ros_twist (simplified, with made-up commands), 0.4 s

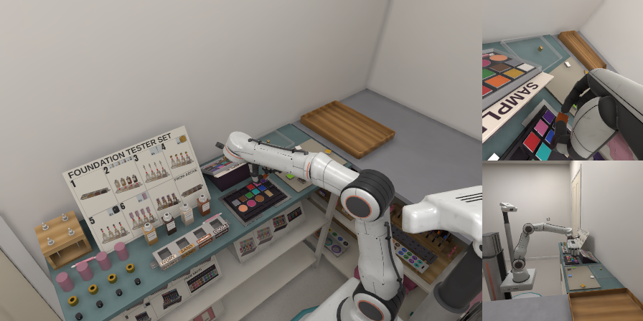R 618 -45 52, -5 -10 -99, 20 -98 9, 8, tips 24 46 155, 25 87 156, 9 64 89, -14 61 79, -31 60 72. Base. Camera -45 585 930, 60 -46 -66, -61 -79 0

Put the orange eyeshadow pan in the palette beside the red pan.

twist: {linear: {x: 0.035, y: 0.178, z: -0.045}, angular: {x: -0.06, y: 0.05, z: -0.42}}
gripper: {position: 0.000}
thumb: {thumb_x: 0.000, thumb_y: 0.000, thumb_z: 0.000}
index: {index_x: 0.000, index_y: 0.000, index_z: 0.000}
middle: {middle_x: 0.000, middle_y: 0.000, middle_z: 0.000}
ring: {ring_x: 0.000, ring_y: 0.000, ring_z: 0.000}
little: {little_x: 0.000, little_y: 0.000, little_z: 0.000}
cmd_vel: {linear: {x: 0.000, y: 0.000}, angular: {z: 0.000}}
